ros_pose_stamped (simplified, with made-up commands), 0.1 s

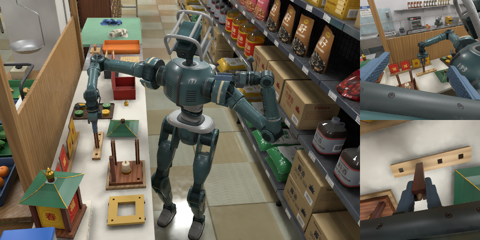R 386 -383 144, 0 -1 -100, -84 -54 0, 20. L 236 233 548, 24 -97 -7, -93 -20 -32, 110. Base. Camera 1482 619 1154, -76 -35 -55, -43 90 4
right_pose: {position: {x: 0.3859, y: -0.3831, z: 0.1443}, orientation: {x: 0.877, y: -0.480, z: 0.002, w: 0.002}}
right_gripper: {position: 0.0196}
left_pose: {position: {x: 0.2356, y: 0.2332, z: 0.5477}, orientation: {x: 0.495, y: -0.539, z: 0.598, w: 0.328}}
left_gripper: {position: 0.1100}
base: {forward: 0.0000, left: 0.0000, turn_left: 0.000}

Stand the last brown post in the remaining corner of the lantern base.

right_pose: {position: {x: 0.3859, y: -0.3831, z: 0.1498}, orientation: {x: 0.877, y: -0.480, z: 0.002, w: 0.002}}
right_gripper: {position: 0.0095}
base: {forward: -0.0002, left: 0.0001, turn_left: 0.000}
